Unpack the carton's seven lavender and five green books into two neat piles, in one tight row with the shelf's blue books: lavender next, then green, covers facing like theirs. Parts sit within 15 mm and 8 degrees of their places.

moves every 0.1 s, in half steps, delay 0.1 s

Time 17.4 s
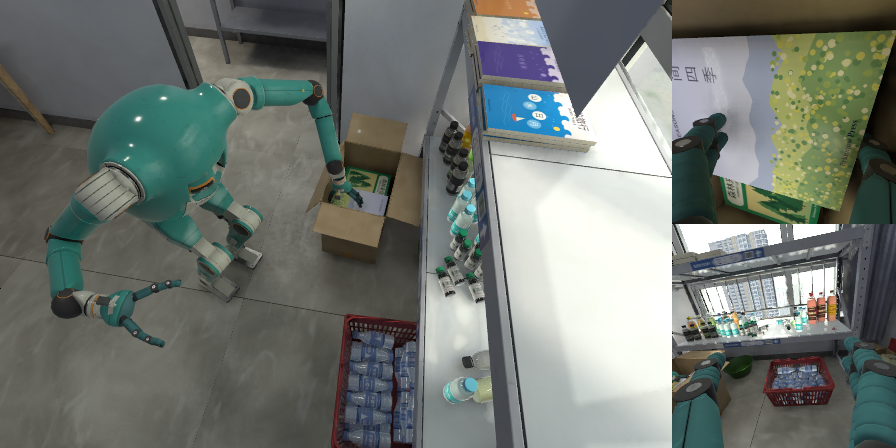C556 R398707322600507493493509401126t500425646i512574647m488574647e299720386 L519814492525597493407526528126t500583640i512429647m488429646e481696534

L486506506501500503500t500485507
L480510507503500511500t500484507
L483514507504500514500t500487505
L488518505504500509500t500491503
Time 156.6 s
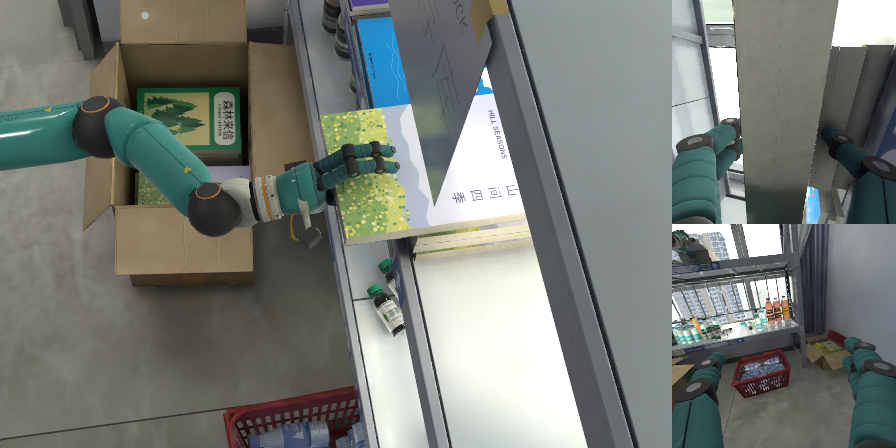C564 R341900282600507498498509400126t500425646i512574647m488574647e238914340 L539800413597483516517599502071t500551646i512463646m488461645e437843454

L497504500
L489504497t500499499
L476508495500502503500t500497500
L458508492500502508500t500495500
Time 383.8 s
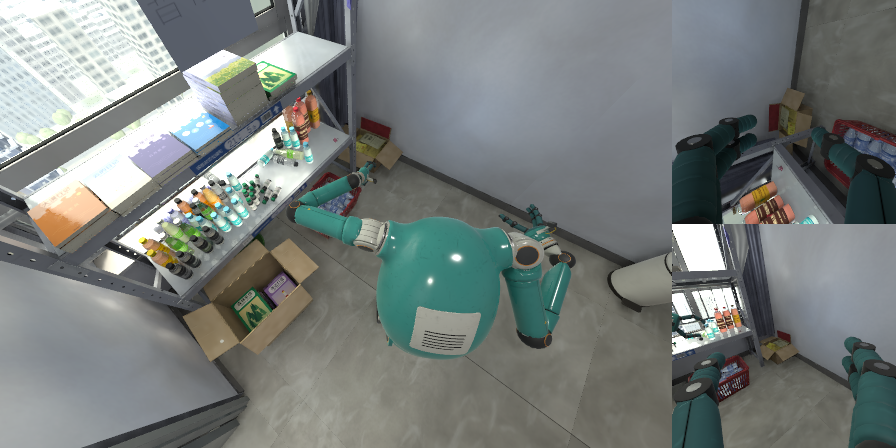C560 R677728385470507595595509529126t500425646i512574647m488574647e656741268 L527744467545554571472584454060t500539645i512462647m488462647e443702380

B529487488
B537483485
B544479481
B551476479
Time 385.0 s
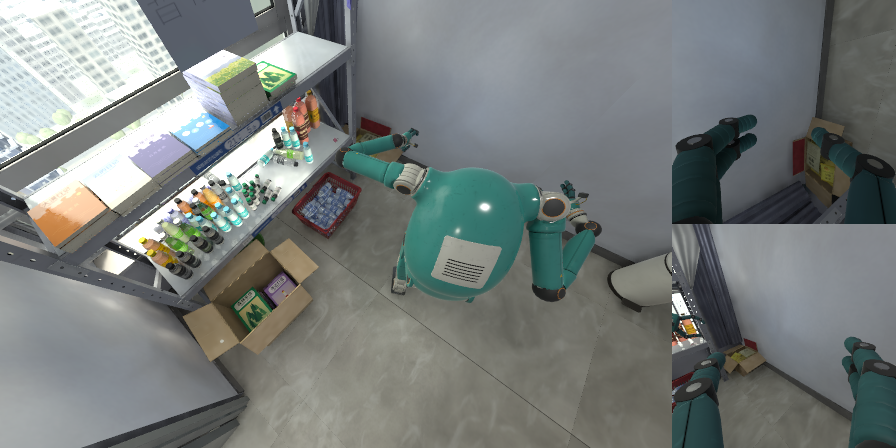C560 R728728420488508599599509512126t500425646i512574647m488574647e686741308 L594745528557554562464584460060t500539645i512462647m488462647e496702456

B535484486
B526488489
B517493493
L498498498
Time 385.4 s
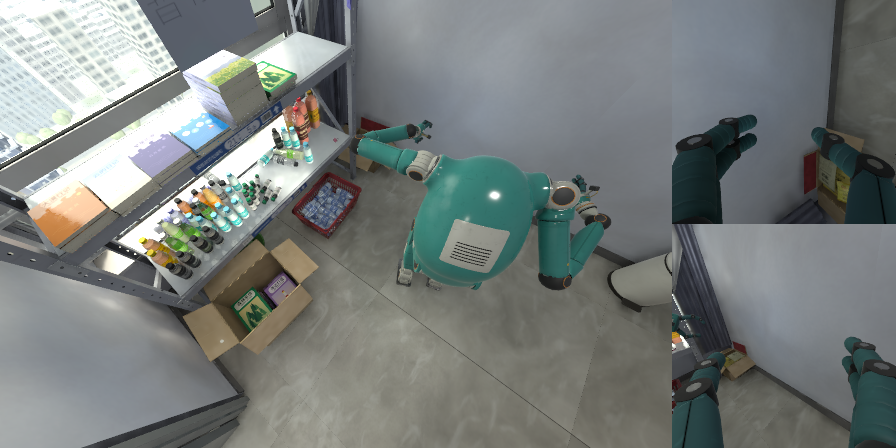C560 R742728427492508599599509507126t500425646i512574647m488574647e695741318 L614745541560554559462584462060t500539645i512462647m488462647e512702475

hold
hold
hold
hold
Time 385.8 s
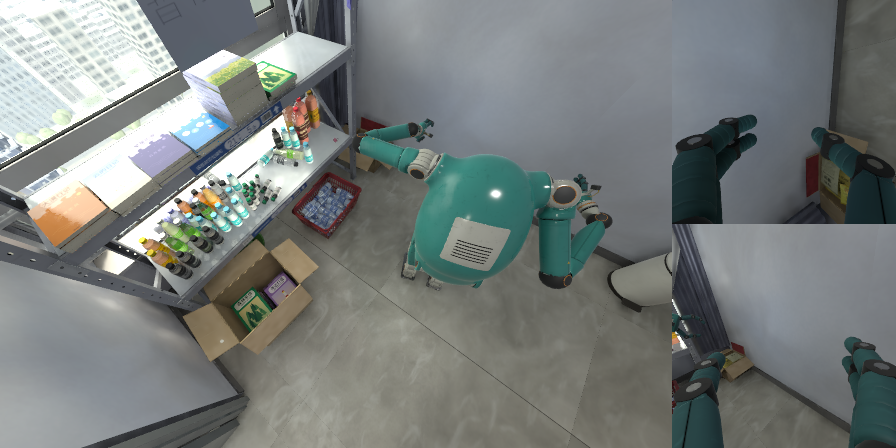C560 R743728427493507599599509507126t500425646i512574647m488574647e696741319 L615745542560554559462584462060t500539645i512462647m488462647e513702476

hold
hold
R500498500 L500498500
R500490500e500492500 L500490500e500498498
R500480500e502482498 L500478500e500494494
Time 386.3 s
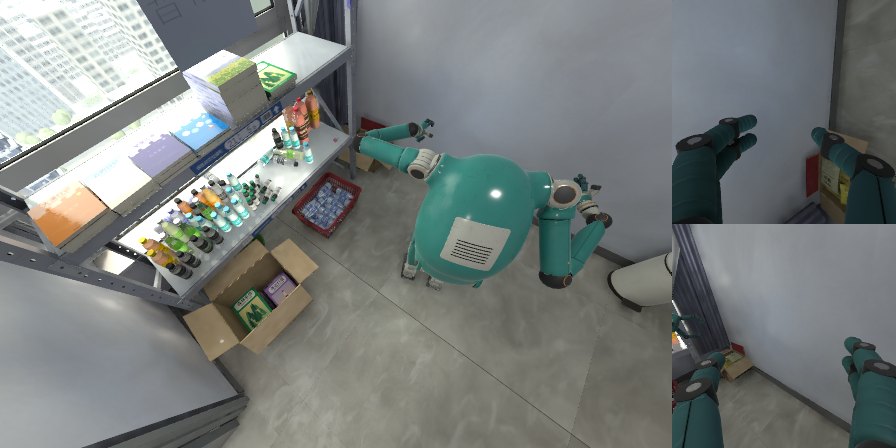C560 R743728428493507599599509507126t500425646i512574647m488574647e696741319 L615745543560554559462584462060t500539645i512462647m488462647e513702476

R500470500e502474498 L500468500e500486494
R500462500e504466498 L502460500e502476494
R500452500e506460496 L500452500e500468494
R500446500502500500500e510456494 L500444500502500500500e500462496
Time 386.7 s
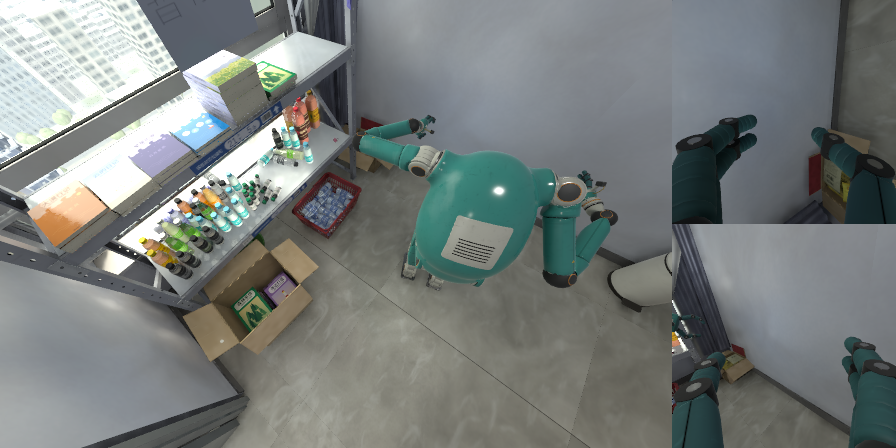C560 R743721428493507599599509507126t500425646i512574647m488574647e697735318 L616737543560554559462584462060t500539645i512462647m488462647e514699475

R500448500e510458494 L500446500e500464496
R500454500e506464496 L500454500e502468496
R500458500e504466498 L500458502e502468496
R500460500e502466500 L500462502e502468496
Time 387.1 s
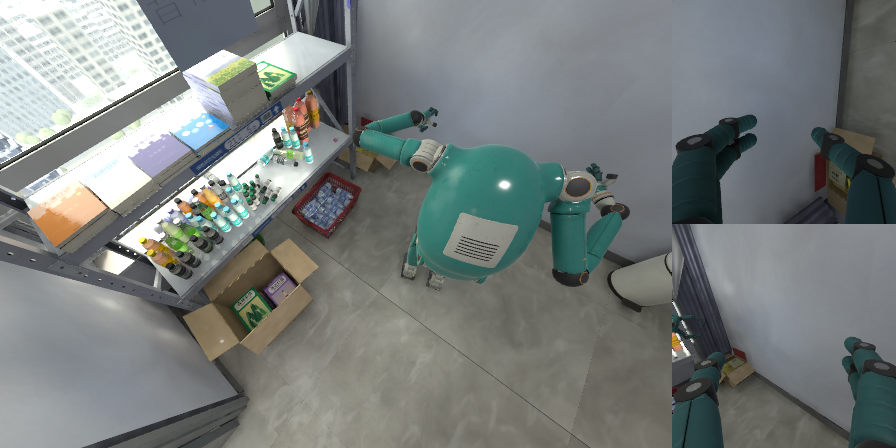C560 R743710428493506600599509507126t500425646i512574647m488574647e698726317 L616726543560553560462585463060t500539645i512462647m488462647e514691474

R500456500e504462498 L500456500e502464496
R500454500e506460498 L500452498e502462496
R500456500e504462498 L500454500e502464496
R500460500e502464500 L500460500e502466494
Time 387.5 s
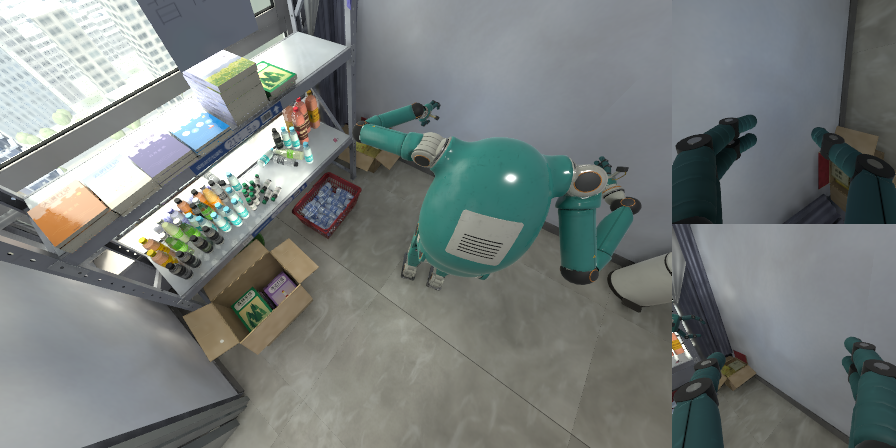C560 R743700428493506600599509507126t500425646i512574647m488574647e700718317 L616716543560553560462585463060t500539645i512462647m488462647e514683474

R500456500502500498500e504462498 L500456500e502464494
R500454500e506462498 L500454500e502464494
R500458500500500500500e504464498 L500456500e502464494
R500462500e502466500 L500460500502500500500e504466492
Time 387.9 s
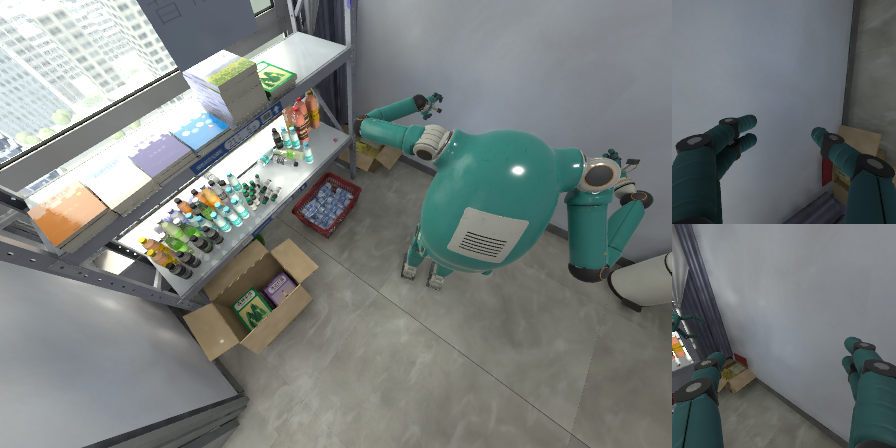C560 R743690428493505600599508507126t500425646i512574647m488574647e700710316 L616706543560553560462585463060t500539645i512462647m488462647e515675473

R500460500e504464498 L500458500e504466490
R500458500e506462496 L500458500e504466490
R500460498e506462496 L500462500e506466490
R500466500e504466496 L500470500498500500500e508470488
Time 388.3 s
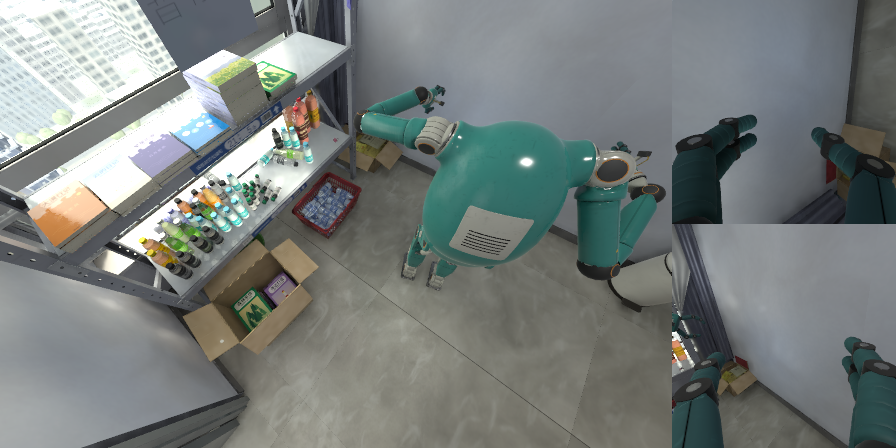C560 R743681428493505600599508507126t500425646i512574647m488574647e701702316 L616696543560552560462585464060t500539645i512462647m488462647e516667471

R500476500498500500500e502470496 L500478498e510474484
R500488500e502476496 L500492498498500500500e508484486
R500498500496500502500e504486494 L500504498498500502500e506500492
R500504500e504494496 L500512498496500502500
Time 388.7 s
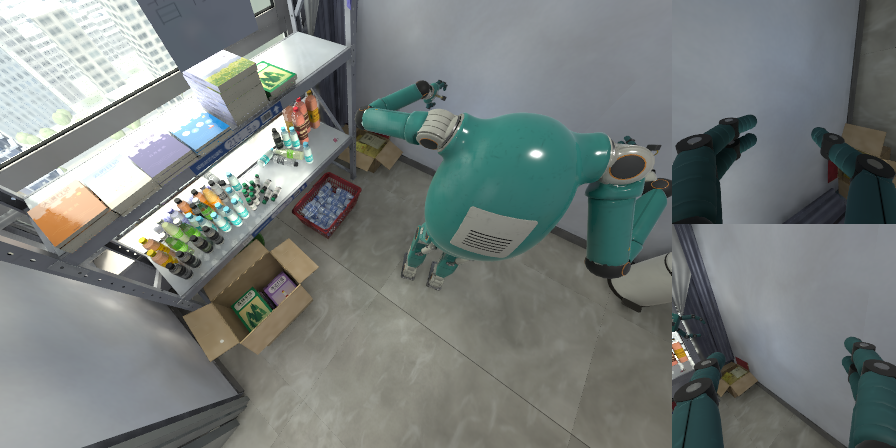C560 R743676428493506600599508507126t500425646i512574647m488574647e702695315 L616692543560553560462585463060t500539645i512462647m488462647e518662467

hold
hold
hold
hold
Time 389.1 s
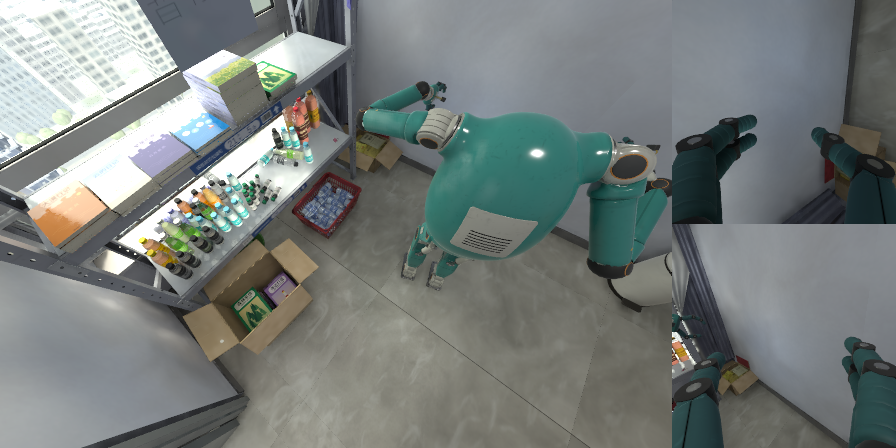C560 R743676428493508599599509507126t500425646i512574647m488574647e702695315 L616693543560554559462584462060t500539645i512462647m488462647e518663467

L498494502502500500500
L498488508506500502500
L496480516512500504500e502504502
L492470526516498506500e504508502
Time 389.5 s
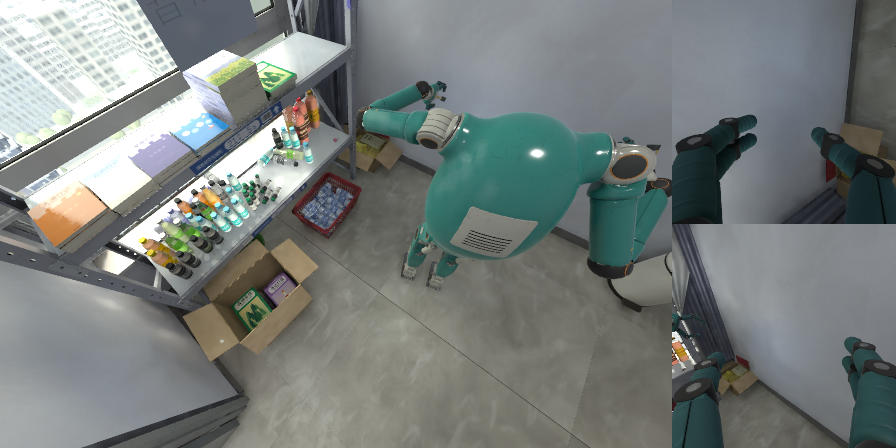C560 R743676428493508599599509507126t500425646i512574647m488574647e702695315 L615691544559553561461585464060t500539645i512462647m488462647e518663468

L486460534522498510500e506508502
L482444542528496512500e508508502
L474438548534494514500e510510504
L466426556538490518500e510512504
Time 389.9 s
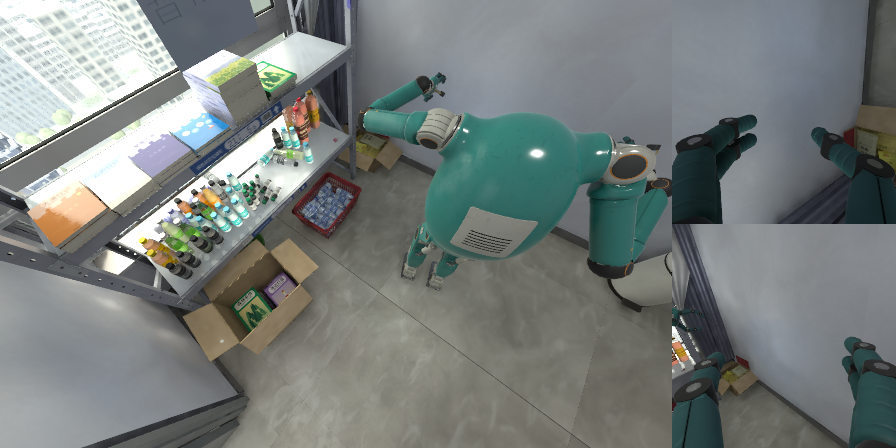C560 R743676428493507599599509507126t500425646i512574647m488574647e702695315 L612683551555547569455586476060t500539645i512462647m488462647e519664468

L454414560540486522500e514514506
L442402560544482524500e516514504
L428394558546476526500e516516504
L412384554546468528500e520518506
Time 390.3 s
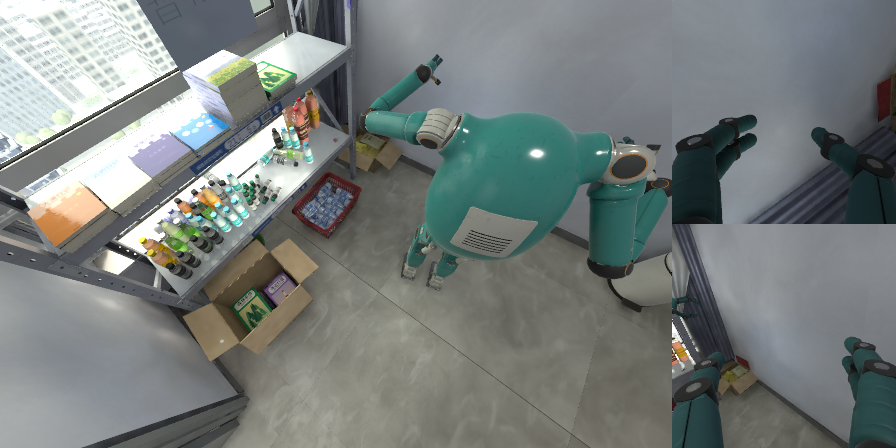C560 R743676428493507599599509507126t500425646i512574647m488574647e702695315 L599662566538528588441580499060t500539645i512462647m488462647e523667469

L392378548544460528500e522520508
L374368536542454528500e524518510
L356366520538446526500e528518510
L338362500534438524500e534516514
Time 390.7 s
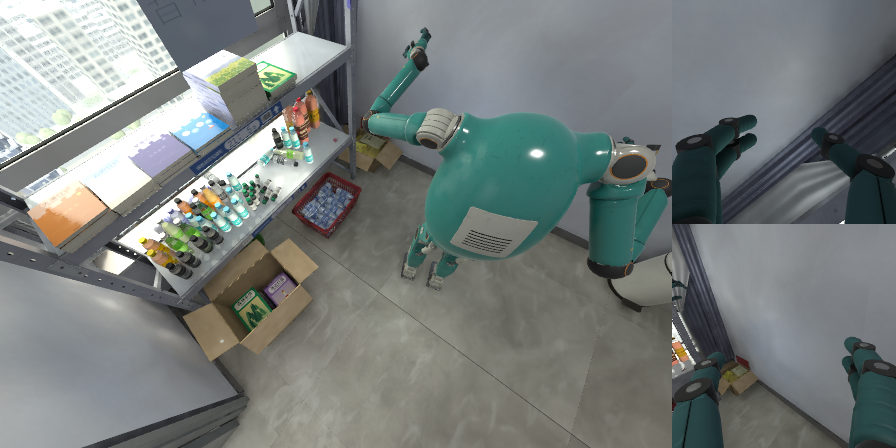C560 R743676428493508599599509507126t500425646i512574647m488574647e702695315 L577638575509506599425567503060t500539645i512462647m488462647e526670471

L322352476532434518500e540510522
L320340450532432504500e552500534
L330328422536438488500e564480548
L352334402536450476500e570462554
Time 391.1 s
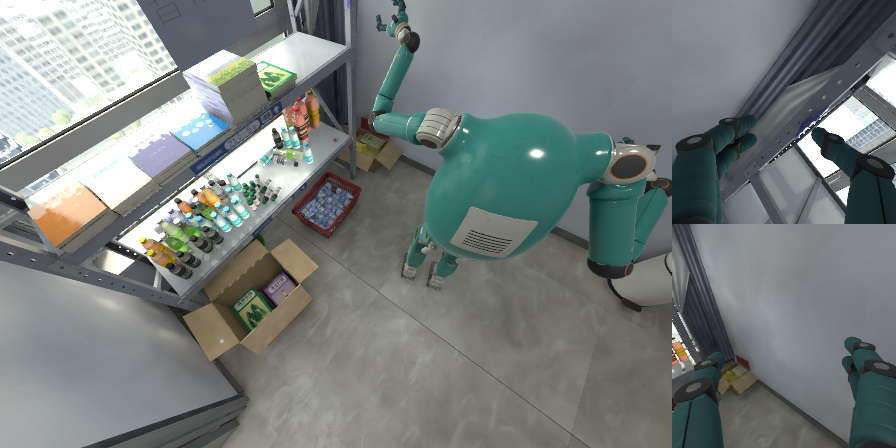C560 R743676428493507599599509507126t500425646i512574647m488574647e702695315 L538605570463482591422559480060t500539645i512462647m488462647e534671475

L366364394534458470500e572448554
L370400392530462464500e572442550
L374440396524466460500e572436544
L380474402518470456500e570432538
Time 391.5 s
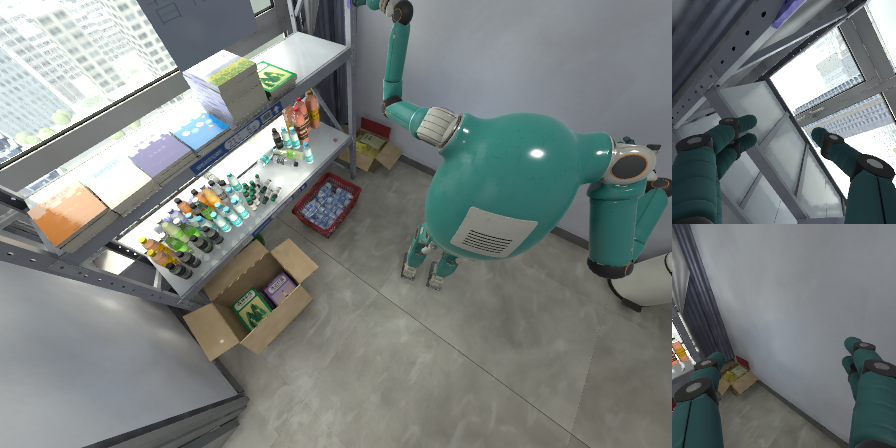C560 R743676428493507599599509507126t500425646i512574647m488574647e702695315 L506576548431475568445579473060t500539645i512462647m488462647e548661487

L392506410512476454500e568426532
L408534424506480454500e566426526
L426554440502486452500e562422518
L446566458498492454500e560420512
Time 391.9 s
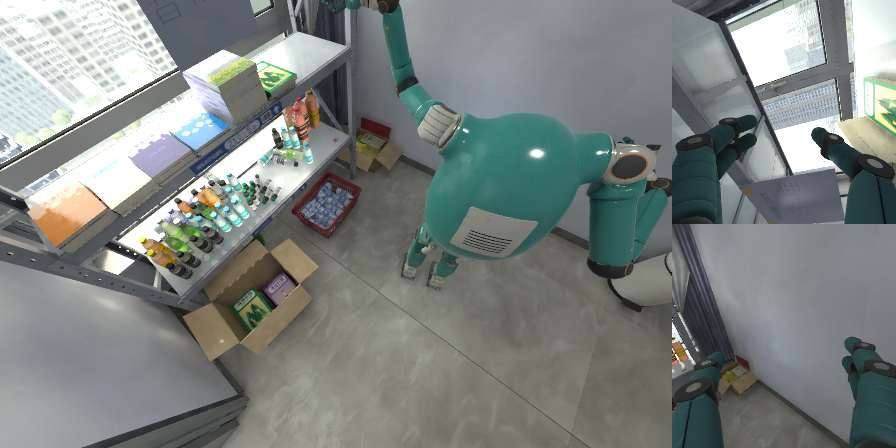C560 R743676428493507599599509507126t500425646i512574647m488574647e702695315 L481577528414496551479594472060t500539645i512462647m488462647e563646494

L466566474498496456500e556420506
L484564488498502460500e550424502
L498556496498506466500e546426496
L508552504498508470500e542430492
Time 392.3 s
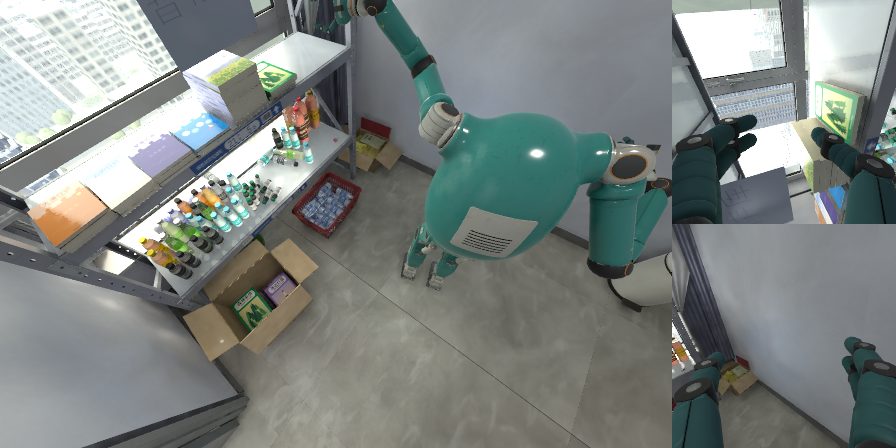C560 R743676428493507599599509507126t500425646i512574647m488574647e702695315 L473592522417525549511595470060t500539645i512462647m488462647e575629495

L516544510498510472500e536434488
L522542514496512476500e532440486
L524534516498512478500e528444484
L526530516498512482500e524452484
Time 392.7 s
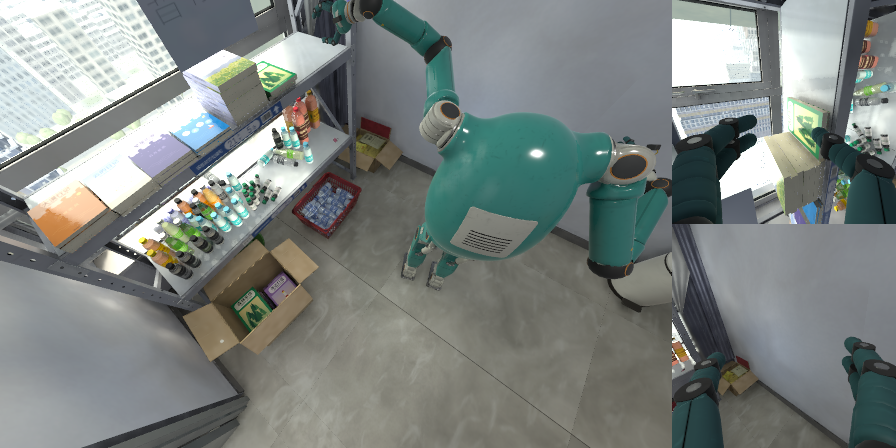C560 R743676428493507599599509507126t500425646i512574647m488574647e702695315 L477603524428542555527590467060t500539645i512462647m488462647e583615493

L528522516498512484500e520458484
L526518514498510486500e516464486
L522514512498508490500e514470488
L516512510498506494500e508480492
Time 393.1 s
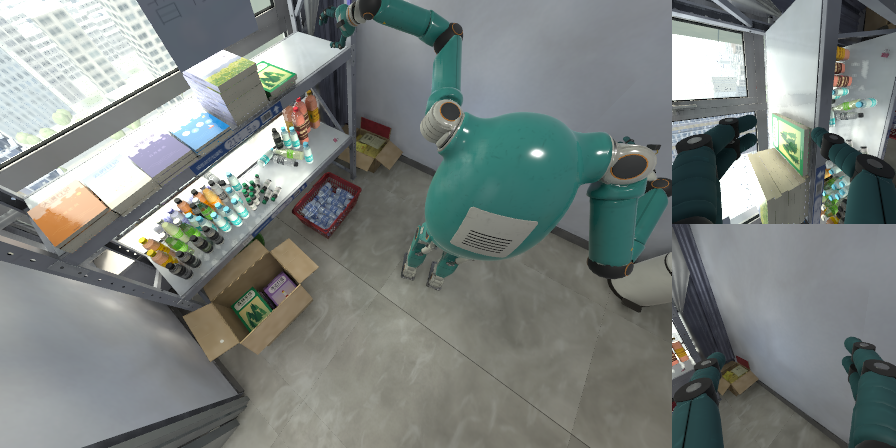C560 R743676428493507599599509507126t500425646i512574647m488574647e702695315 L483609527438551560535586463060t500539645i512462647m488462647e588605490

L510506506498504496500e506486494
L506502502
L502500500500502498500
hold
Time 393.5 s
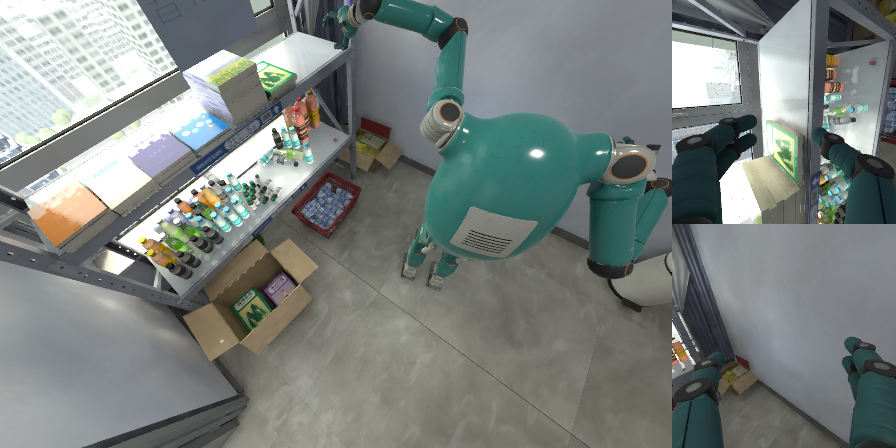C560 R743676428493507599599509507126t500425646i512574647m488574647e702695315 L486611529442554561537584461060t500539645i512462647m488462647e590602488

hold
hold
hold
B500503500
L500500500 B502507500
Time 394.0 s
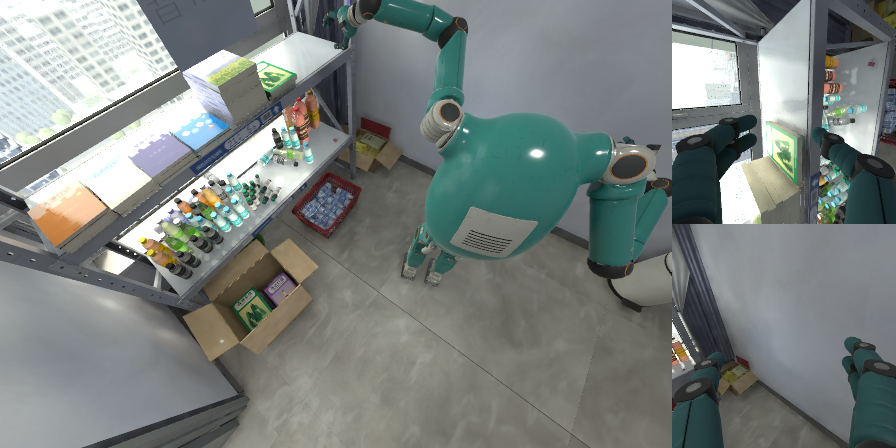C560 R743676428493507599599509507126t500425646i512574647m488574647e702695315 L486610529443554562537584460060t500539645i512462647m488462647e589602488

B504511500
B505515500
B506519500
B507522500
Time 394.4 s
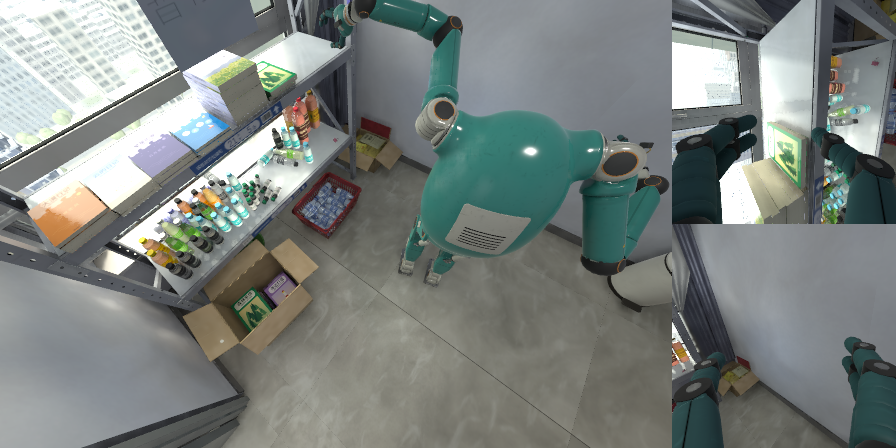C560 R739676431492507599599509507126t500425646i512574647m488574647e699695318 L481610532443554561537584460060t500539645i512462647m488462647e586602491

B508525500
B509528501
B510531501
B511533500
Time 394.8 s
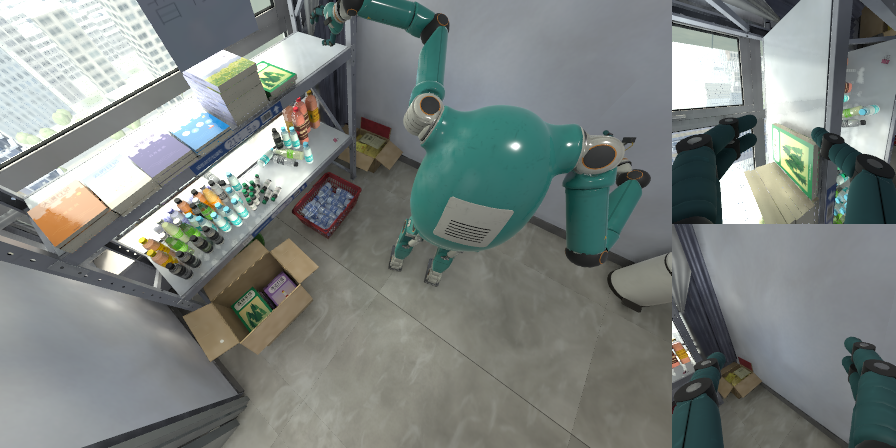C560 R729676439492507599599509507126t500425646i512574647m488574647e690695325 L472610539443554561537584461060t500539645i512462647m488462647e576602498

B512534500
B512536500
B512537500
B512537500
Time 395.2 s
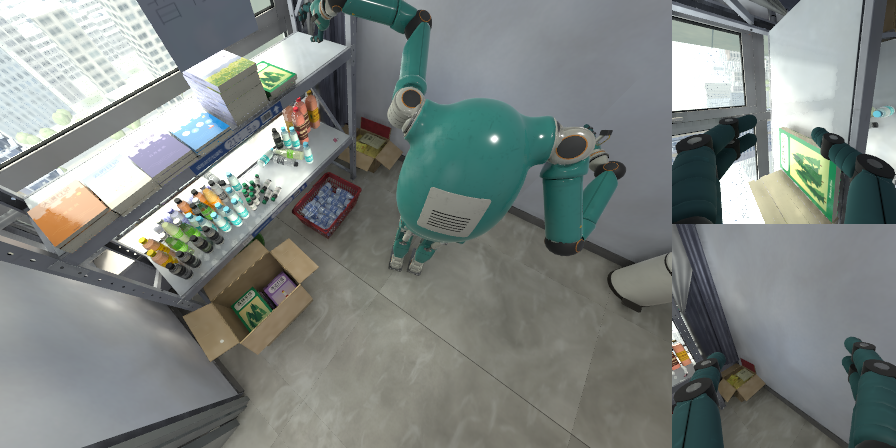C560 R716676449492507599599509507126t500425646i512574647m488574647e677695335 L459610550443554561537584460060t500539645i512462647m488462647e564602508

B512537501
B512537501
B512536500
B511535500
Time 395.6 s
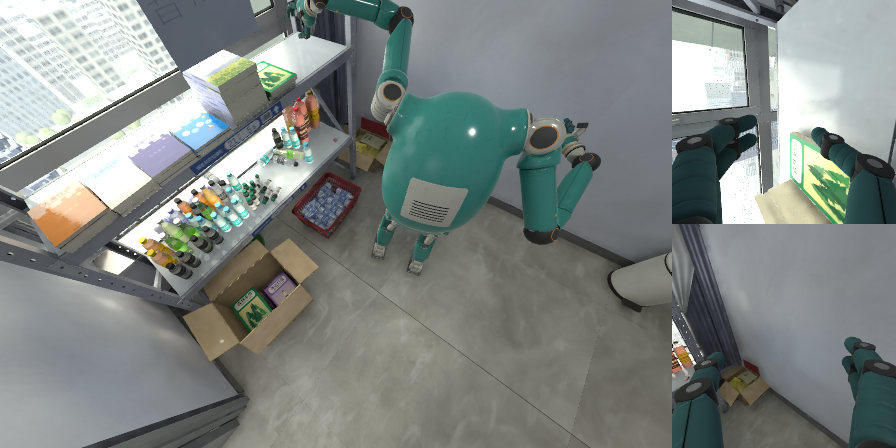C560 R700676461492507599599509507126t500425646i512574647m488574647e660695348 L443611562443554561537584461060t500539645i512462647m488462647e547602521

B511533500
B510531500
B509529500
B508526500
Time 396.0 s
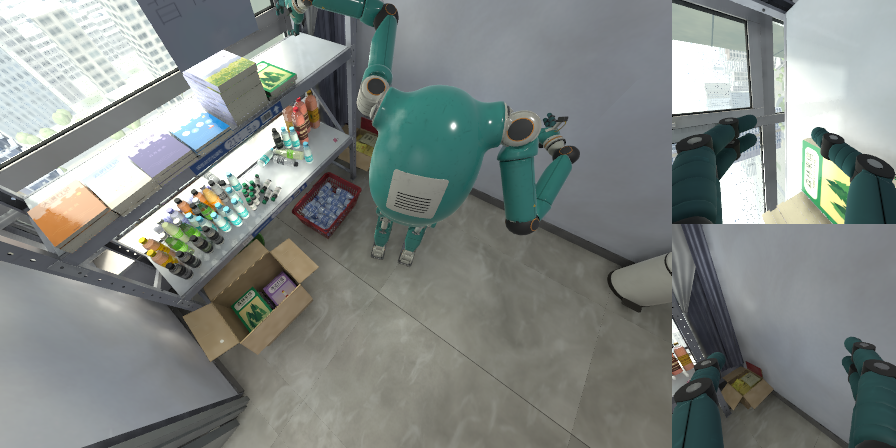C560 R689676470492507599599509507126t500425646i512574647m488574647e648695357 L431611571443554561537584460060t500539645i512462647m488462647e535602530

B508522500
B507519501
B505515501
B503511500
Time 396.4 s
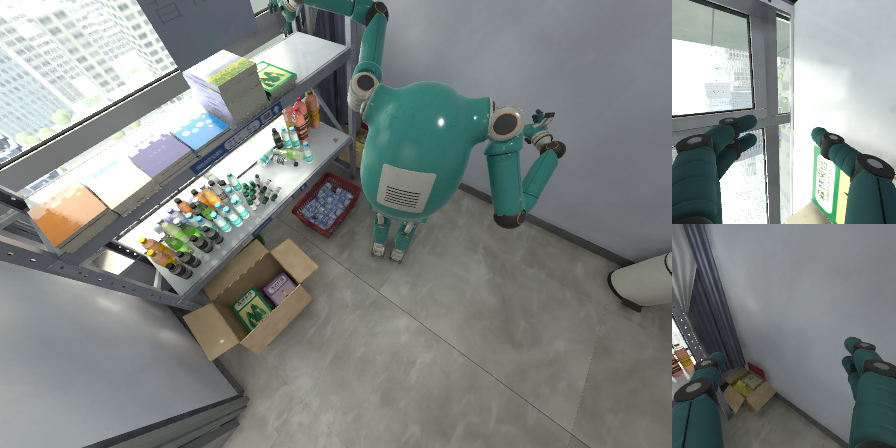C560 R682676476492507599599509507126t500425646i512574647m488574647e643695362 L424611576442554561537584461060t500539645i512462647m488462647e529602535

B502507500
R502500498
hold
hold
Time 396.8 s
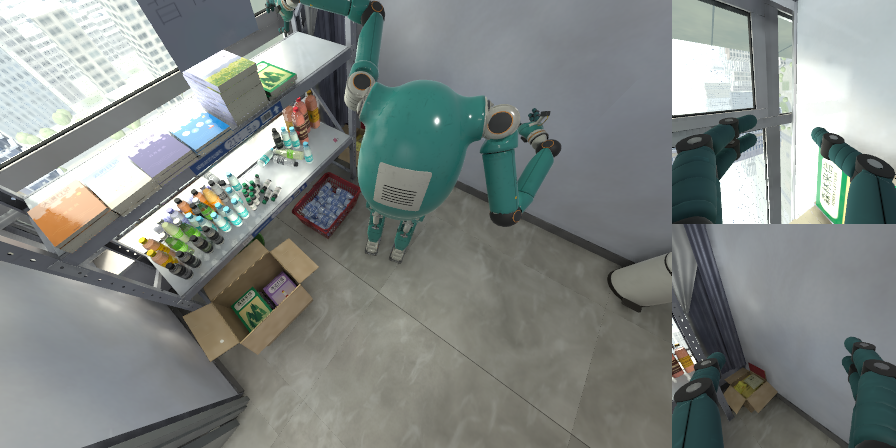C560 R680676477492507599599509507126t500425646i512574647m488574647e640695364 L422611577442554561537584461060t500539645i512462647m488462647e526602537

hold
hold
hold
hold
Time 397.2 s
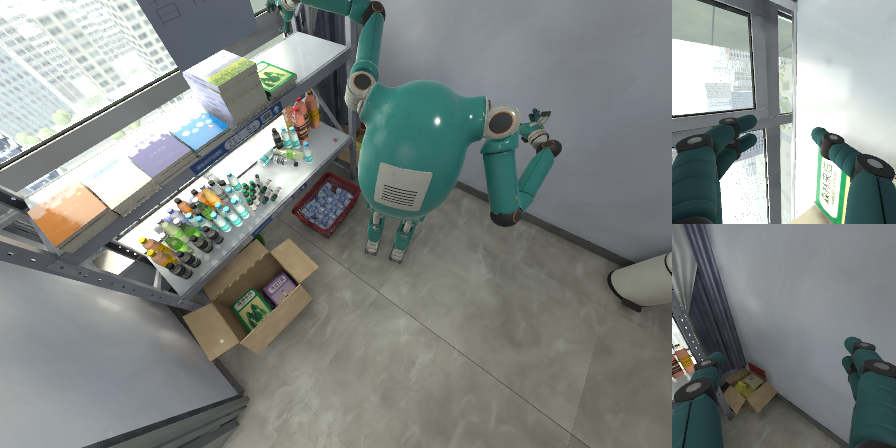C560 R680676477492507599599509507126t500425646i512574647m488574647e640695364 L422611577442554561537584461060t500539645i512462647m488462647e526602537

hold
L464508490498498498500t500507500i500493500m500494500
L430516482496494496500t500515500i500484500m500485500
L416518480494492494500t500520500i500477500m500478500
L416518480494494496500t500525500i500478500m500476500
